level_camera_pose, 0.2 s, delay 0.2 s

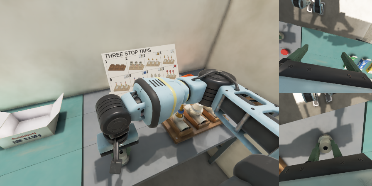R -63 407 173, 0 100 0, -93 0 -36, 35. L -320 249 12, 0 100 0, -93 0 -37, 110. Base. Camera 1244, 0 62 78, 100 0 0
R484602293500600500407500464035 L420562253500600500407500463110 B500500500

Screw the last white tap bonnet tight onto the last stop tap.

R495588302500600500411500454000
